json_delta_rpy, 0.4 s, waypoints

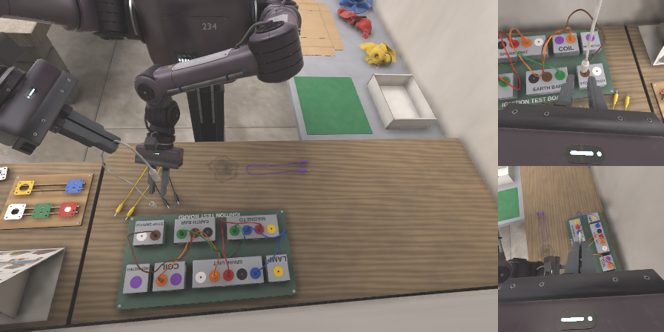R 528 -126 1381, 13 69 -71, 98 -18 0, 2. L 465 -126 1067, 69 -16 -71, -22 -98 0, 21. Base. Camera 769 37 1722, -49 12 -87, 9 99 9

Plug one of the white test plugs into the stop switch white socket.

{"right": {"position": {"x": -0.1, "y": 0.1, "z": 0.1}, "grip": 0.00}, "left": {"position": {"x": -0.1, "y": 0.2, "z": 0.0}}, "base": {"forward": -0.1, "left": 0.0, "turn_left": 0.0}}
